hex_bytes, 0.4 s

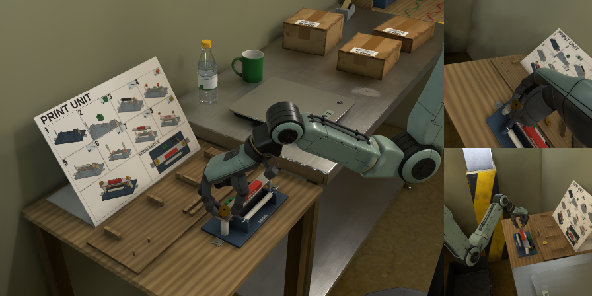R -7 765 893, 0 100 0, -98 0 22, 24, tips 18 34 149, 31 78 150, 8 77 150, -13 52 67. Base. Camera 813, -1 56 83, 100 2 0

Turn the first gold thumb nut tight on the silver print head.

800800800800800800B6480B7E780080081A80080082A8008017DE880800800800
